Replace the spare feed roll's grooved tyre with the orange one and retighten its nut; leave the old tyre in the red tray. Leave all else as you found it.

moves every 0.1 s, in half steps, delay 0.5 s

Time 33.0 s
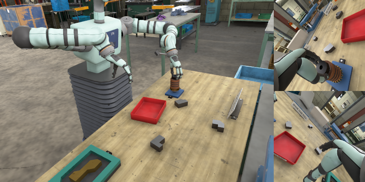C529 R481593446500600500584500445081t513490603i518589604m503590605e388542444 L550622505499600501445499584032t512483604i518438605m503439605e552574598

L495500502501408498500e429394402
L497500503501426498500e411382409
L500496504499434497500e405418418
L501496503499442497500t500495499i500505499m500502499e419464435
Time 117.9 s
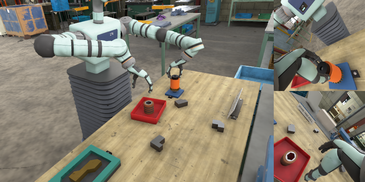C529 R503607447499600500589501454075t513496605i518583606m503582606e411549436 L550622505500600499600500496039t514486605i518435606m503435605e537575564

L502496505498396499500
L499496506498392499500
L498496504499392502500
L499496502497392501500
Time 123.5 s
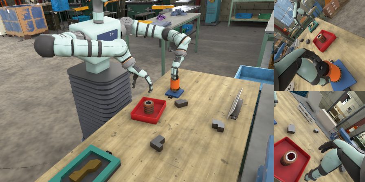C529 R503607447499600500589501454075t513496605i518583606m503582606e411549436 L550622505501600501532499595047t513491604i518431605m503431605e550582598

L500496500500392500500
L497496501503392499500
L497496501503392499500
L499494502501404498500
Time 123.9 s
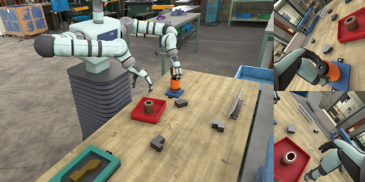C529 R503607447499600500589501454075t513496605i518583606m503582606e411549436 L550622505500600502462499593047t513491604i518431605m503431605e551577599

L499494502503426499500e468452432
L495498502504442502500e456406431
L496498505502444501500t500499500i500501500m500501500e433372423
L500494504501442498500t500493500i500506500m500506500e415392424
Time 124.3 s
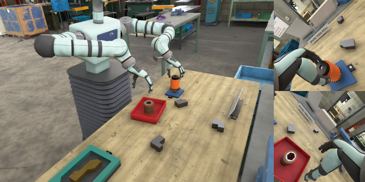C529 R503607446499600500589501454075t513496605i518583606m503582606e411549436 L550622505499600500403499525047t513491604i518431605m503431605e548573583

L502494505501440498500t500492500i500508500m500508500e411438425
L503492503498452499500t500495500i500503500m500501500e434474446
L501492503498476499500t500493499i500504499m500502499e470496474
L500498504502522501500t501490498i499506499m500501499e497492501
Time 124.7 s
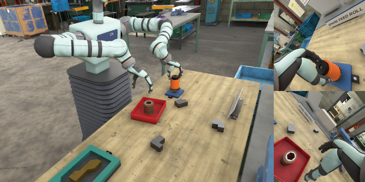C529 R503607446499600500589501454075t513496605i518583606m503582606e411549436 L549623505499600501406499465047t513491604i518431605m503431605e540558567

L502498505502572501500t501493499i499505499
L502496505500598500500t501491498i500507499m500504499
L498496506500608500500t498489498i501507499
L498496506500610500500t495489498m500503500
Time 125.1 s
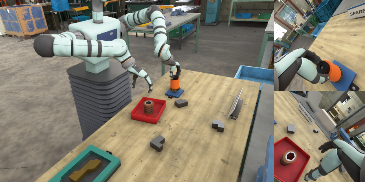C529 R503607446499600500589501454075t513496605i518583606m503582606e411549436 L549622505500600500427500432037t513485604i518436605m503435606e522541552

L498496506499610502500t491490498i501508499
L498496504499610502500t486491498m501502500
L498496506498610499500
L500496511498608499500m501504499
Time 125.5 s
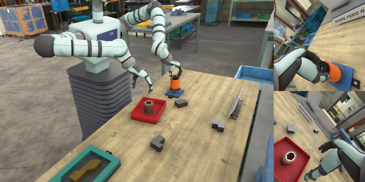C529 R503607446499600500589501454075t513496605i518583606m503582606e412549436 L550622504500600500410500456034t516483604i517437605m503437605e526535558

L503496514499602502500e530518563
L504496515499594502500t489498499i499504499m501503499
L508496512498584499500e517526531
L510496511498576499500t488500501i499507499m501506499e530572541
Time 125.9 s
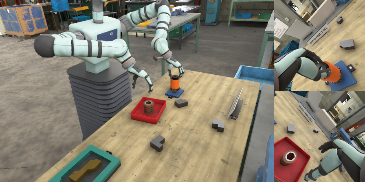C529 R503608446499600500589501454075t513496605i518583606m503582606e411549436 L550622504499600501411499545027t525477603i518438605m502438605e539535576

L512498512498578499500e535612541
L514500513500594500500
L513500510499604502500t487507503
L513498510498602504500t486516505i501498500m500498500
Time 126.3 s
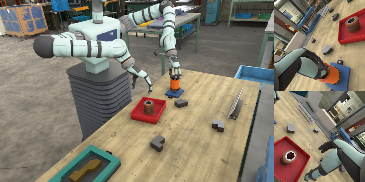C529 R502608446499600501589501454075t513496605i518583606m503582606e411549436 L548622504499600502459498591017t526470602i518442605m503438605e545539589

L513496510497582501500t484527507i501490501m500491501
L513496510497544501500t484533508i501486501m500488501
L514502508500514500500t482536508
L511510505t482537504
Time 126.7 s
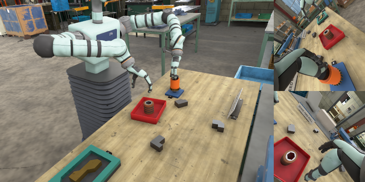C529 R502607446499600500589501454075t513496605i518583606m503582606e412549436 L548622504501600502528498596005t529460598i517444605m503442604e550557595

Lt485535501
Lt485535499
L508512508t487533497i500498500m500498500
L508500508t493521497
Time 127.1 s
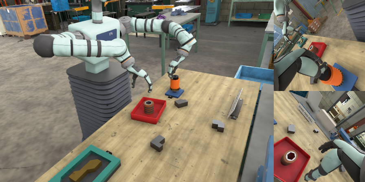C529 R502607447500600500589501454075t513496605i518583606m503582606e412549436 L548620505500600499575500566016t526464599i518437605m503435605e549568587

L502478505499498502500t504494501i500498500e500506504
L496482505500488500500t507485503e502512510
L494492504498480499500t507486503
L497496503498478499500t504492501
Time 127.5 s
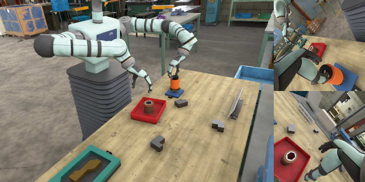C529 R502607446499600500589501454075t513496605i518583606m503582606e412549436 L549620504501600500576499565045t512489604i518431605m504431605e549567586

L501498503500482500500
L501498503500490500500
hold
hold
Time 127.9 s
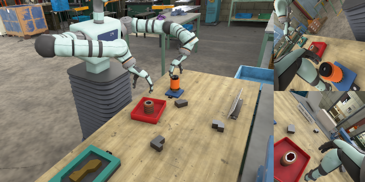C529 R503608446499600500589501454075t513496605i518583606m503582606e411549436 L550619505500600500575500566062t508504603i518430605m504429605e549569588

hold
hold
hold
L499498502
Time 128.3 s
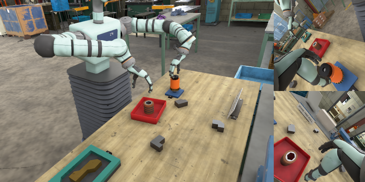C529 R503607447499600500589501454075t513496605i518583606m503582606e411549436 L550619505500600500564500577051t513493604i518429605m504429605e550568592

L500498500
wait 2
L498504504
L498512504
L498514504
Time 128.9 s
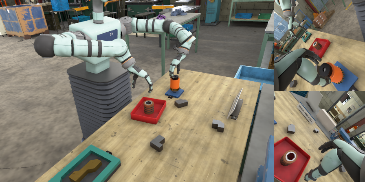C529 R503607447499600500589501454075t513496605i518583606m503582606e411549436 L550619505500600500564500577051t513493604i518429605m504429605e550568592

L498512504
L498506504
hold
hold
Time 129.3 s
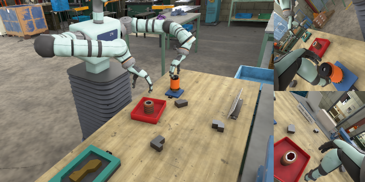C529 R503607447499600500589501454075t513496605i518583606m503582606e411549436 L550620505500600500564500577051t513493604i518429605m504429605e550569591

L499496502t500497500i500503500m500503500
L499496502500498500500t500492500i500509500m500508500
Lt500488500i500512500m500512500
L499496502500500500500t500496500i500502500m500501500
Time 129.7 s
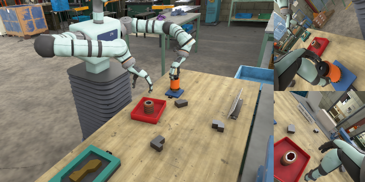C529 R503607446499600500589501454075t513496605i518583606m503582606e411549436 L550622505500600500564500577051t513493604i518429605m504429605e550570592

Lt501489498i499506499m500502499
L498498504500504500500t501481495i499512497m500505498
L498496504500514500500t502476493i499516496m500507498
L497494501500526500500
L497494501500532500500t501476493i500519495m500510498
L497494501500532500500
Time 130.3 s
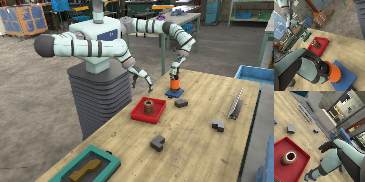C529 R503607446499600500589501454075t513496605i518583606m503582606e411549436 L550622505500600500564500577035t513485604i518437606m504437605e550570591

L497494503500532500500t497476492m501508498
L496494505500530500500t495475492i500519495e486514466
L496494505498520499500
Lt491475492
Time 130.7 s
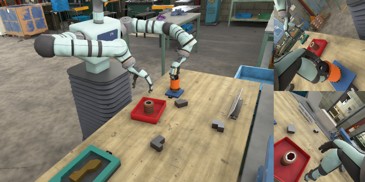C529 R503607447499600500589501454075t513496605i518583606m503582606e411549436 L550622505500600500572500570031t515481604i517437605m503438604e549571589

hold
Lt489476492
Lt496483496i501514497m501504499
Lt496494499i500505499m500501500
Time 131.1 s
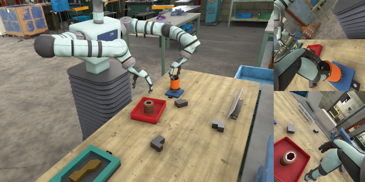C529 R503607446499600500589501454075t513496605i518583606m503582606e411549436 L550622504500600500586500552030t520481604i517438605m502440605e547573583

Lt500501500i500499500m500499500
Li500499500m500499500
Lt499501500i500498500m500498500
Lt499502500i500498500m500497500
Lt500503500i500496500m500496500
Li500498500
Lt497503500i501500500m501498500
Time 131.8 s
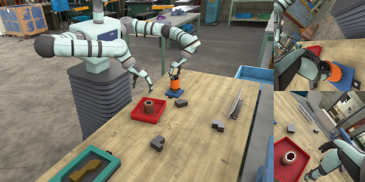C529 R503607446499600500589501454075t513496605i518583606m503582606e411549436 L550622504500600499587500549032t521483604i516437605m502440605e547574582

Lt495502500
L498494504500498500500t494503500i501498500m501497500
L498480504500492500500t495508500i500492500m501491500
L498462504500486500500t497513500i500487500m500486500
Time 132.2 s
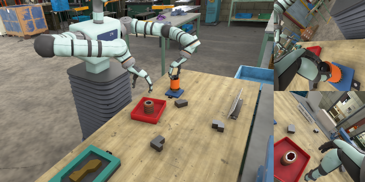C529 R503607447499600500589501454075t513496605i518583606m503582606e411549436 L550622505500600499587500548037t521485604i516434605m502436605e547574582

L498450506500482500500t498517500i500484500m500483500
L497444507500478500500t499516499i500485499m500484500
L497442507500478500500
L497442512500478500500i500496499
